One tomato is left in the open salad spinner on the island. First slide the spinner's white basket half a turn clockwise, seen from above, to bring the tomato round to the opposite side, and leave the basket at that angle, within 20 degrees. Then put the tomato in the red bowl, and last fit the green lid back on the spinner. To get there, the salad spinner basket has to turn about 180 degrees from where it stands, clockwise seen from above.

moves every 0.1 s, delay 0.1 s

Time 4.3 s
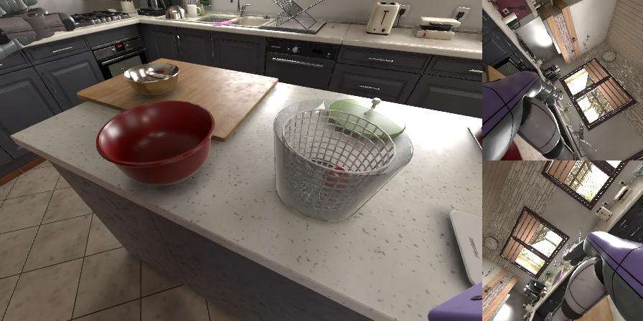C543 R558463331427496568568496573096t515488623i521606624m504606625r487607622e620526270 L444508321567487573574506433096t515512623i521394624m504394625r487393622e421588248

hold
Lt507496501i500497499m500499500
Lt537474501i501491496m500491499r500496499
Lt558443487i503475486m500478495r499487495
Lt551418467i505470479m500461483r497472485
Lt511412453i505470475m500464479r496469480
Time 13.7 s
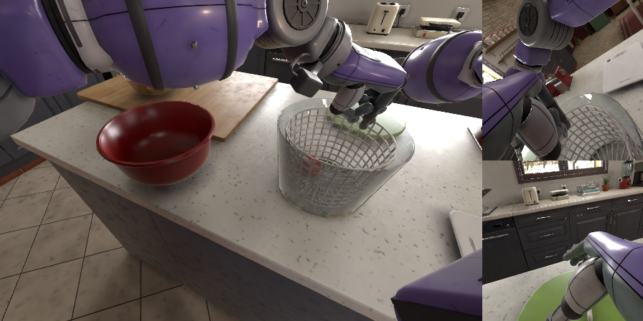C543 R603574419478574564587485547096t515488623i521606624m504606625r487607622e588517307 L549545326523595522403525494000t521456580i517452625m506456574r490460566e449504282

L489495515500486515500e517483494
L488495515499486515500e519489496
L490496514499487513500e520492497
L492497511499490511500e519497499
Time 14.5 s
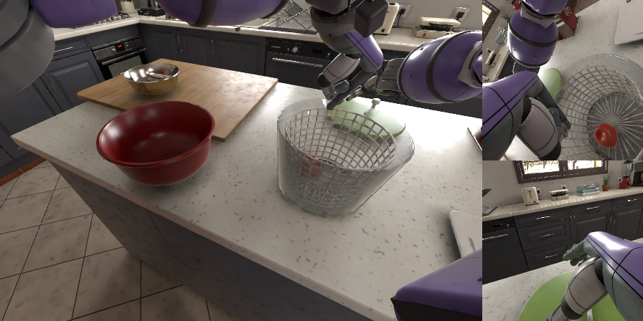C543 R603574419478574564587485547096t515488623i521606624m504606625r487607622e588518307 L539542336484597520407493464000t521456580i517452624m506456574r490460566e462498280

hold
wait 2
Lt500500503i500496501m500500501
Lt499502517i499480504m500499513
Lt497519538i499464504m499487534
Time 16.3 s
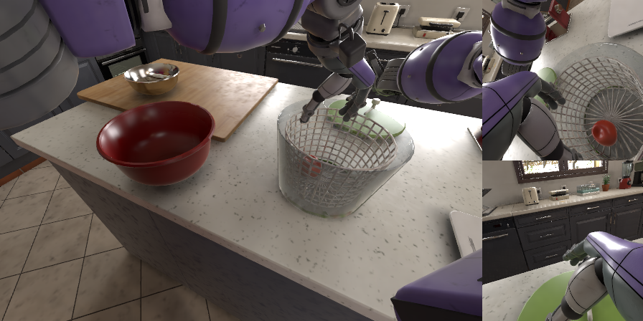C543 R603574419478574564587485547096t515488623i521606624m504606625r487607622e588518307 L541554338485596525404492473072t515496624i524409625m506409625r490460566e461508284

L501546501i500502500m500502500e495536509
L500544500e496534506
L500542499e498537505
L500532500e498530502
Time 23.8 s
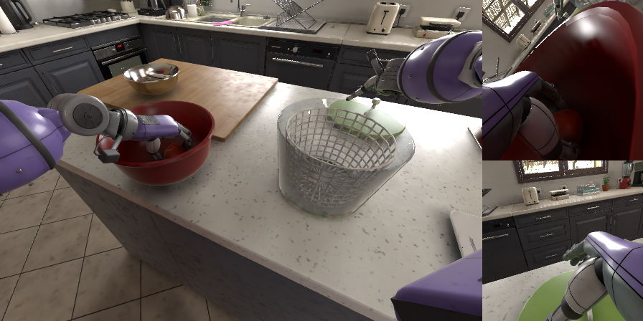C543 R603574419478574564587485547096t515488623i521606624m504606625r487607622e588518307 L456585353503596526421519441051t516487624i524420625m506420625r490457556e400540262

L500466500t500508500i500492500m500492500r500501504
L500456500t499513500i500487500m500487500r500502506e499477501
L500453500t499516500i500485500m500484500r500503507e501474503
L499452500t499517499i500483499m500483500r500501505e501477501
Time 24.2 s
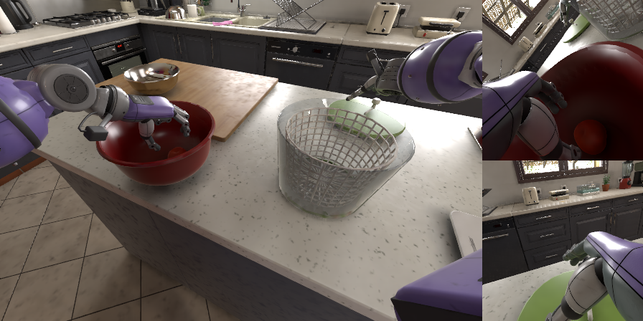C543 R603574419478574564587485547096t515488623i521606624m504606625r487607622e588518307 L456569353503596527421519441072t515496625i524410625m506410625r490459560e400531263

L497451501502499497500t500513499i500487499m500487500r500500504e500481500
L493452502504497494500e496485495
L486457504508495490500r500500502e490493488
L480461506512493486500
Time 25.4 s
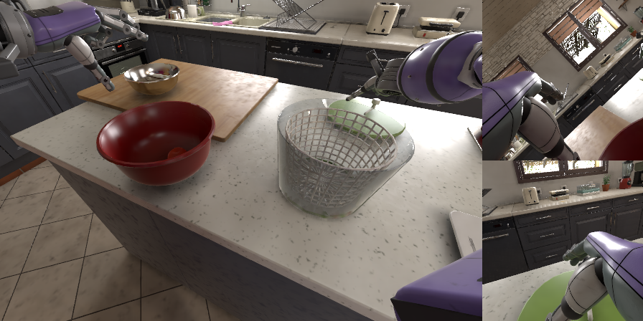C543 R603574419478574564587485547096t515488623i521606624m504606625r487607622e588518307 L441531359528575560449565443096t515512623i524394624m506394626r490460566e391532251

hold
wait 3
Rr500499500
Ri501500500m501500500r500480501
Ri502500500m502500500r501448487
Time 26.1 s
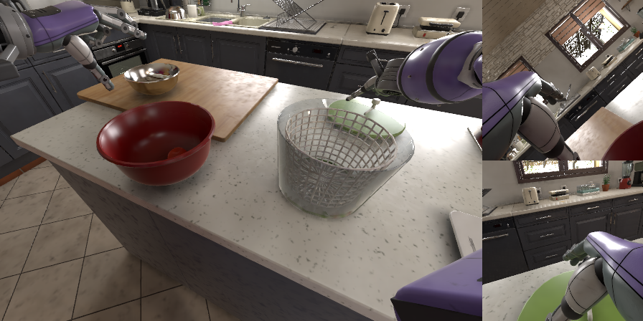C543 R603574419478574564587485547096t515488623i521606624m504606625r487602622e588518307 L441531359528575560449565443096t515512623i524394624m506394626r490460566e391532251

Ri502500500r502437457
Rr502458447
Rr502486460
Rr501498486
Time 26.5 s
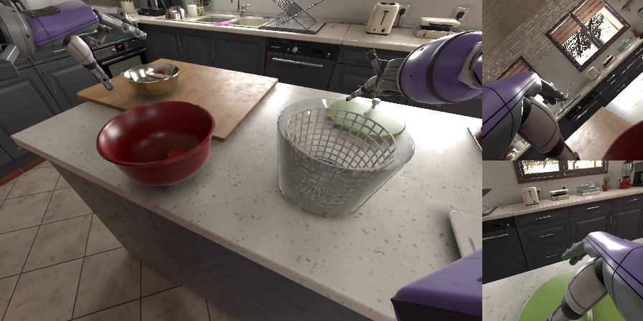C543 R603574419478574564587485547096t515488623i523606624m506606625r489540576e588518307 L441531359528575560449565443096t515512623i524394624m506394626r490460566e391532251

Rr500500495
R500501500
R499508499500499500500
R497516497500498500500r500500499
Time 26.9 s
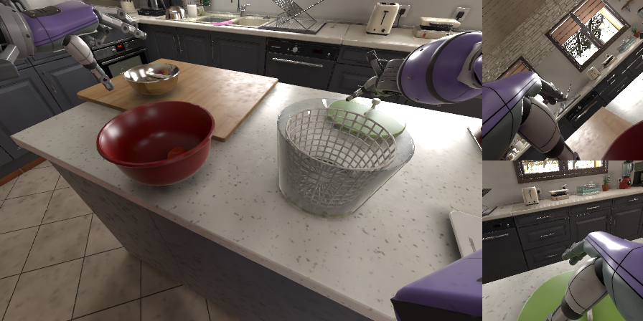C543 R603575419478574564587484547096t515488623i523606624m506606625r490540567e588518307 L441531359528575560449565443096t515512623i524394624m506394626r490460566e391532251

R498520493500497500500
R502520490500496500500
R509512488497494498500
R516504486494490496500
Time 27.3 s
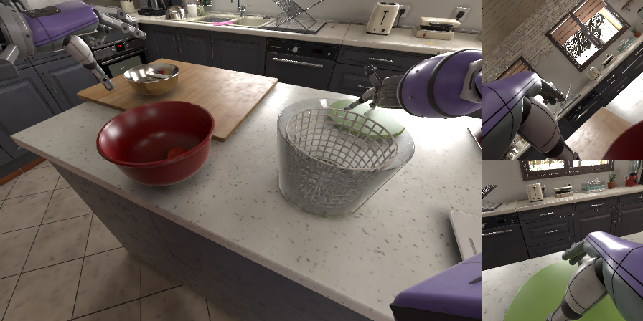C543 R603583416475574562584484552096t515488623i523606624m507607625r490540566e591521305 L442531359528575560449565443096t515512623i524394624m506394626r490460566e391532251

R518501484492488495500
R518500482492487495500
R515498482493487494500
R514497481494488493500
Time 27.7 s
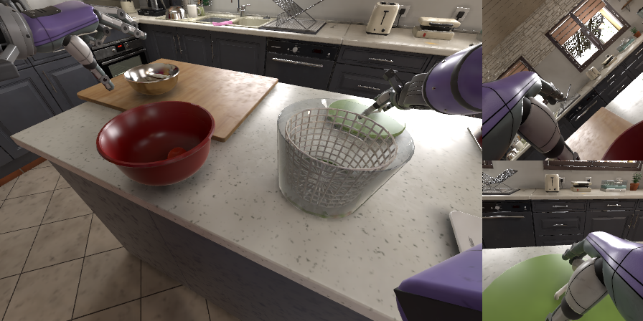C543 R611584407471583547569485570096t515488623i523606624m506607625r490540566e591513304 L441531359528575560449565443096t515512623i524394624m506394626r490460566e391532251

R512498479494488493500
R510499477494487492500
R508500476493486491500
R506500476493486490500
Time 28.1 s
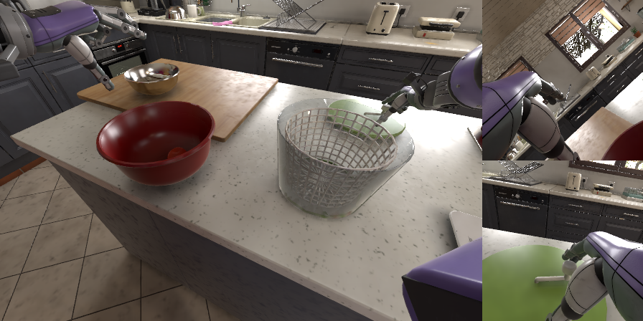C543 R615583397474590534552484584096t515488623i523606624m506607625r490540566e592507301 L442531359528575560449565443096t515512623i524394624m506394626r490460566e391532251

R503499478494485490500
R502500479495483489500
R500500481495483488500
R497500482496483488500i500499500
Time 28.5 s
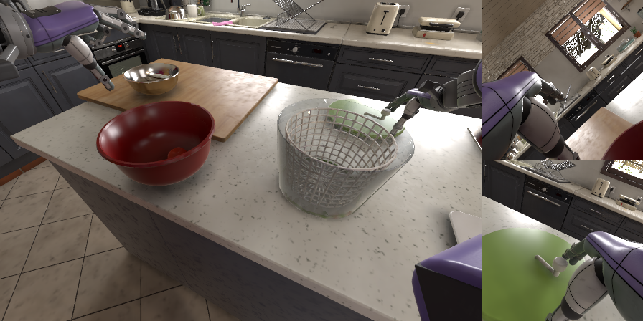C543 R617583388483596521528484595096t515488623i523606624m506607625r490540566e594502297 L441531359528575560449565443096t515512623i524394624m506394626r490460566e391532251

R492499484497483488500
R491498486498484488500
R497493490499488491500i501500500
R502488496500494496500
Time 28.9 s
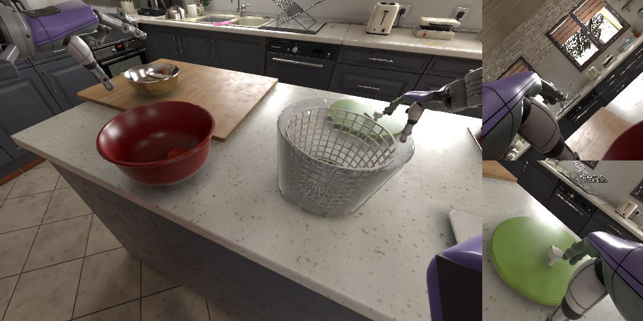C543 R615582381495599516503484599096t515488623i524606624m506607625r490540566e596498293 L441531359528575560449565443096t515512623i524394624m506394626r490460566e391532251

R497485504504498499500
R490486510509500500500
R486494512512500500500
R486502512512500500500
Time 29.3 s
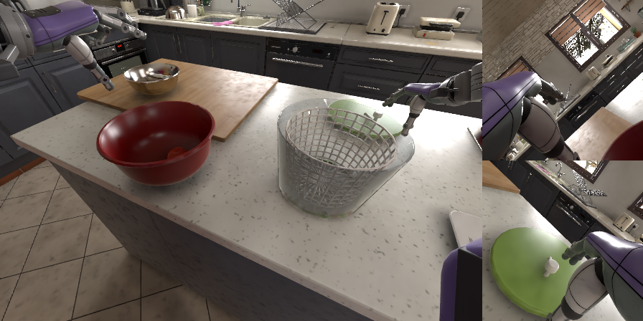C543 R612577384496597525501475597096t515488623i524606624m506607625r490540566e599496289 L442531359528575560449565443096t515512623i524394624m506394626r490460566e391532251

R489505510510500500500i499500500
R493503507507500500500
R496500503
hold
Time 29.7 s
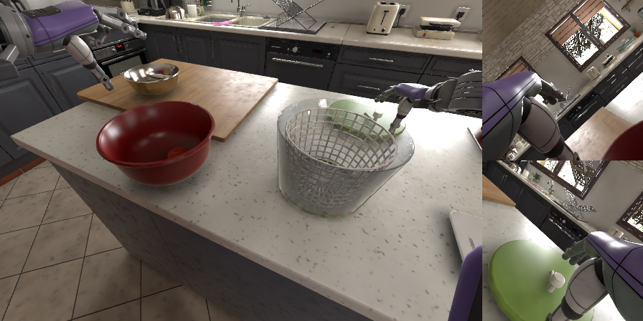C543 R608578388496593537501463593096t515488623i523606624m506606625r490540566e611509282 L441531359528575560449565443096t515512623i524394624m506394626r490460566e391532251

R500500500
hold
R501501500
R501506501501497500500
R502511502501495500500
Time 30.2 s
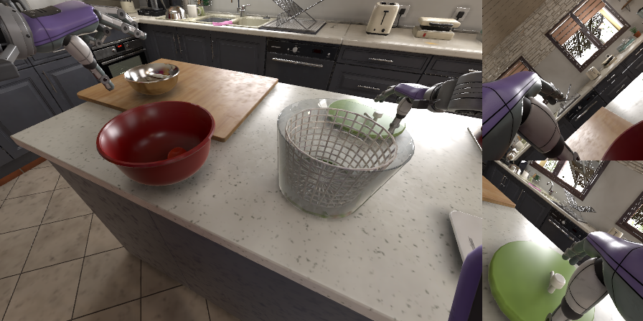C543 R608579389496593538499462593096t515488623i523606624m506606625r490540566e611510282 L441531359528575560449565443096t515512623i524394624m506394626r490460566e391532251

R503515501500496500500
R502516500500497500500
R501513500500498500500
R500509501
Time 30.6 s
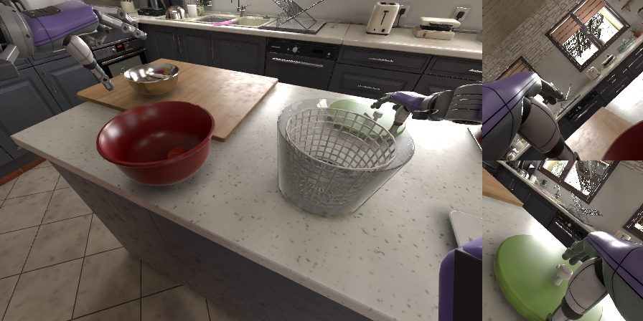C543 R609585389494593537495462592096t515488623i523606624m506606625r490540566e611514283 L441531359528575560449565443096t515512623i524394624m506394626r490460566e391532251

R500507500
R500505500
hold
hold
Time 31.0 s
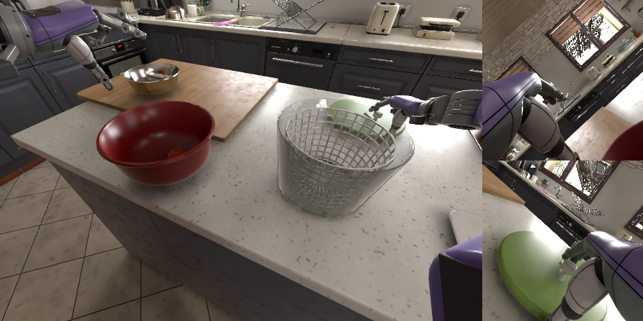C543 R609587389494593537495462592096t515488623i523606624m506606625r490540566e612517284 L441531359528575560449565443096t515512623i524394624m506394626r490460566e391532251

hold
Rt500505501i500490501m500494500
Rt500511501i500484501m500489500
Rt500511501i500485501m500488500
Rt500512500i500500501m500488500
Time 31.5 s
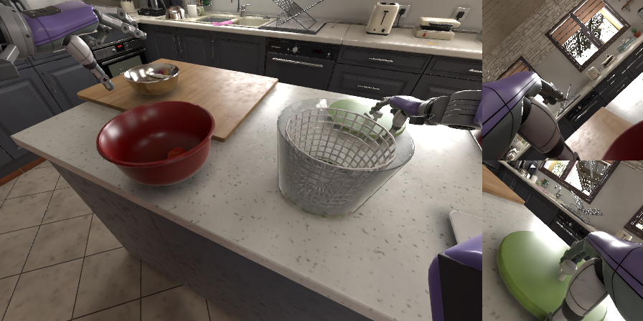C543 R609587389494593537495462592086t515495624i524594625m506597625r490540566e612517284 L441531359528575560449565443096t515512623i524394624m506394626r490460566e391532251

Rt500504501i500497501m500501500
Rt500508502i500493501m500499500r500500498
Rt500513502i499488500m500496500r500500497
Rt500515502i499491500m500494500
Rr500500497
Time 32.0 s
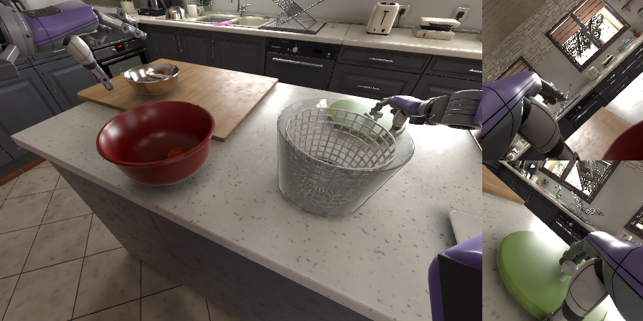C543 R609587389494593537495462593083t515496624i524592625m505596625r490540564e612517284 L441531359528575560449565443096t515512623i524394624m506394626r490460566e391532251

Rt501515501m501494500r500500497
hold
Rr500500497
hold
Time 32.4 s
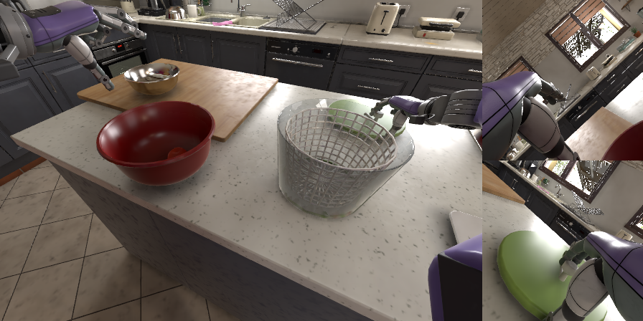C543 R609587389494593537495463593082t515496624i524592625m505596625r490540560e611516284 L441531359528575560449565443096t515512623i524394624m506394626r490460566e391532251

R500498500t500515502r500501497
R500496500
R500491500
R499485500r500501498
R498479499501499500500
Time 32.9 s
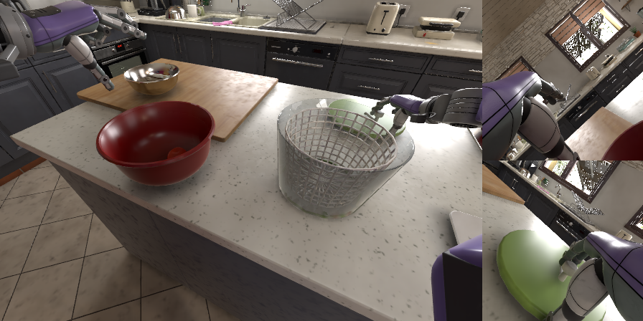C543 R609585389494593537495463593082t515496625i524592625m506596625r490541557e611513284 L441531359528575560449565443096t515512623i524394624m506394626r490460566e391532251

R497473497501498500500
R495468492501496500500
R491467486500492500500
R488466480500489500500
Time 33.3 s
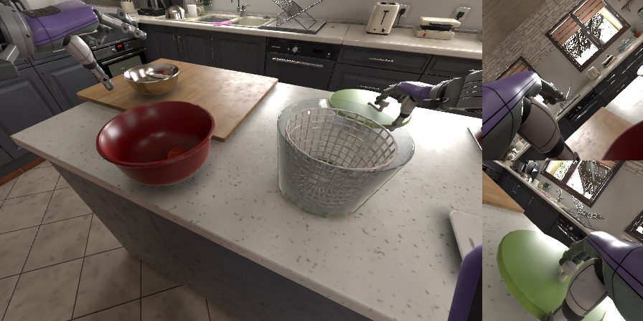C543 R607575387493593537491462592082t515496625i524592625m505596625r490542556e609505282 L441531359528575560449565443096t515512623i524394624m506394626r490460566e391532251

R485466476500487500500
R483467474500486500500
R482468473500485500500
R482468473500485501500
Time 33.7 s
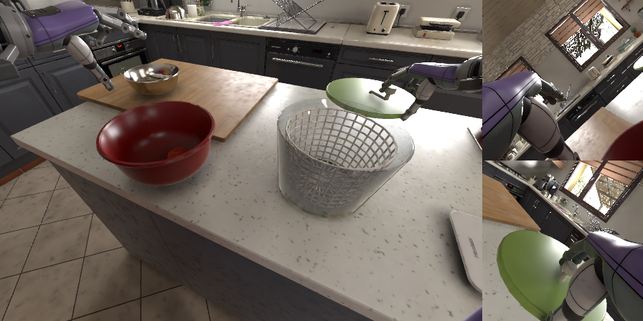C543 R600559376485593535472463588082t515496625i524592625m506596625r490542556e606489273 L442531359528575560449565443096t515512623i524394624m506394626r490460566e391532251

R482468472500484501500
R481471472500484500500
R480472471500483500500
R479475470500482501500
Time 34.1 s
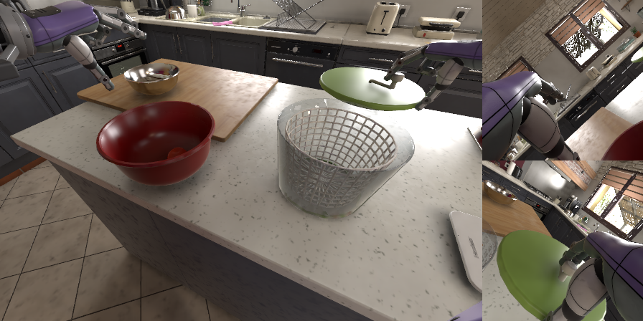C543 R593547365479593531455463581082t515496625i524592625m505596625r490542556e603481267 L441531359528575560449565443096t515512623i524394624m506394626r490460566e391532251

R478479468500482501500
R479486468500482500500
R479492469500482500500t500507499i500495500m500496500r500501500
R479498470499482501500t500505499i500495500m500496500
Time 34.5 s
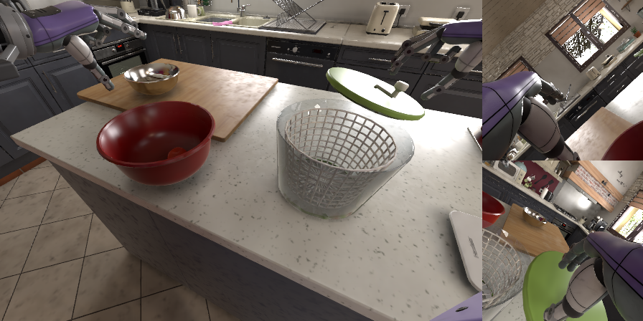C543 R584538351472593525436462567063t515510626i523585626m506590625r490542556e601476259 L441531359528575560449565443096t515512623i524394624m506394626r490460566e391532251

R483502476499486500500t500492498i501503500m500498500r500498510
R492502488499493500500t500494499i501504500m500498500r500498507
Rt500493499i500505500m500500499
Ri500502500m500500499r500500503
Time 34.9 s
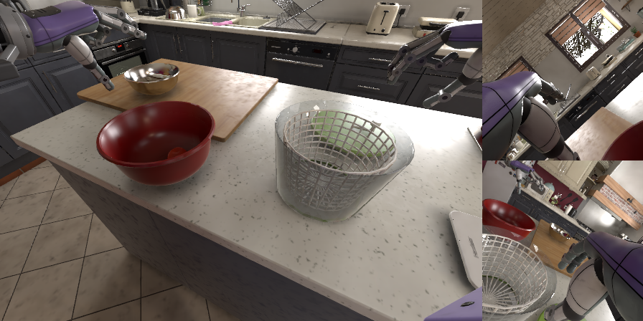C543 R577537341467593519424462553064t515508625i524586626m506587625r490540563e601475256 L441531359528575560449565443096t515512623i524394624m506394626r490460566e391532251

R500500500500500500500m500501500
hold
R502502503500502499500t500497500i500504500m500504501r500500501
R506508511499506498500t500491500i500509500m500509500
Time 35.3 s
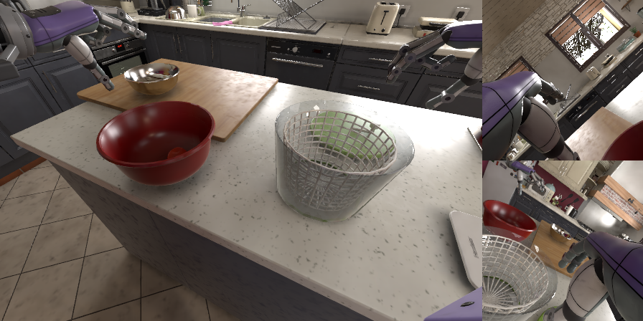C543 R577537341467593519424462553066t515506624i524587626m506588625r490540565e601475256 L441531359528575560449565443096t515512623i524394624m506394626r490460566e391532251

R512515520497511496500t500486500i500514500m500514500
R520522529496515495500t500485499i500514499m500515500
R527525534496517494500i500509498
R531525534497516495500
